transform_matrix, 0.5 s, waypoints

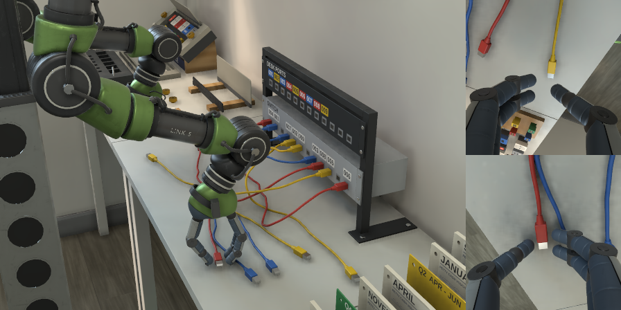R 216 -230 822, 2 -11 -99, 98 -20 4, 22, tips 0 -20 146, 12 19 147, -12 19 147. L 222 270 886, 13 22 -97, -96 -21 -17, 18, tips 0 18 145, 12 -17 146, -12 -17 146. Base. Camera -114 -1194 1527, 32 84 -43, 93 -37 -3
right matrix: 0.208 0.978 0.022 0.216 0.973 -0.205 -0.108 -0.230 -0.101 0.043 -0.994 0.822; gripper: 0.022; thumb: 0.000 -0.020 0.146; index: 0.012 0.019 0.147; middle: -0.012 0.019 0.147
left matrix: 0.239 -0.962 0.128 0.222 -0.954 -0.209 0.215 0.270 -0.181 -0.174 -0.968 0.886; gripper: 0.018; thumb: 0.000 0.018 0.145; index: 0.012 -0.017 0.146; middle: -0.012 -0.017 0.146
base: 0.000 0.000 0.000

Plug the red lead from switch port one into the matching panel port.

right matrix: 0.207 0.978 0.022 0.220 0.973 -0.204 -0.108 -0.210 -0.102 0.044 -0.994 0.817
left matrix: 0.239 -0.962 0.129 0.221 -0.954 -0.209 0.216 0.270 -0.181 -0.174 -0.968 0.886; gripper: 0.019; thumb: 0.000 0.019 0.146; index: 0.012 -0.017 0.147; middle: -0.012 -0.018 0.147
